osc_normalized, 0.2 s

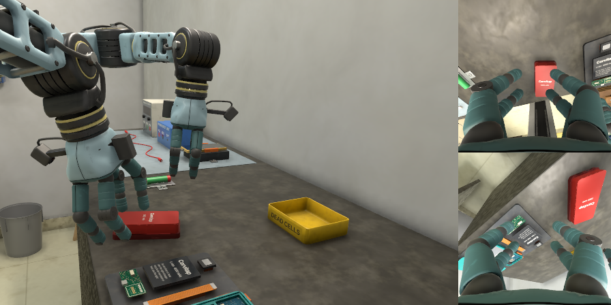R 438 -76 961, 26 17 -95, 18 96 22, 57, tips 19 -38 131, 19 35 131, -19 35 131, -19 -35 131. L 512 103 987, -9 -1 -100, 7 -100 0, 41, tips 19 31 130, 19 -27 130, -19 -27 130, -19 27 130. Base. Camera 561 -544 1178, 6 97 -24, 100 -5 5

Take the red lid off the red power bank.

[-0.173, 0.279, -0.014, -0.139, 0.139, 0.184, -0.29, 0.000, 0.000, 0.000, 0.000, 0.000, 0.000, 0.000, 0.000, 0.000, 0.000, 0.000, 0.000, -0.001, -0.057, -0.085, 0.007, 0.017, 0.024, -0.20, 0.000, 0.061, 0.008, 0.000, -0.091, 0.015, 0.000, -0.091, 0.015, 0.000, 0.091, 0.015, 0.000, 0.000, 0.000]
